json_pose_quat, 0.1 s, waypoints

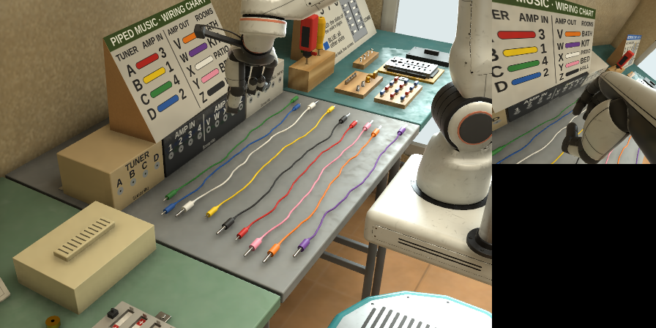R 536 146 193, 16 9 -98, 50 -86 0, 7, tips 25 46 155, 25 87 156, 9 62 106, -14 57 94, -30 55 84. Base. Camera -146 1181 800, 45 -73 -52, -85 -53 0
{"arm": {"position": [0.536, 0.146, 0.193], "rotation": [0.024, -0.961, -0.259, -0.091], "gripper": 0.007, "thumb": [0.025, 0.046, 0.155], "index": [0.025, 0.087, 0.156], "middle": [0.009, 0.062, 0.106], "ring": [-0.014, 0.057, 0.094], "little": [-0.030, 0.055, 0.084]}, "base": [0.000, 0.000, 0.000]}

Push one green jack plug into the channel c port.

{"arm": {"position": [0.535, 0.146, 0.172], "rotation": [0.024, -0.960, -0.265, -0.090], "ring": [-0.015, 0.057, 0.094], "little": [-0.030, 0.055, 0.086]}, "base": [0.001, 0.001, -0.001]}
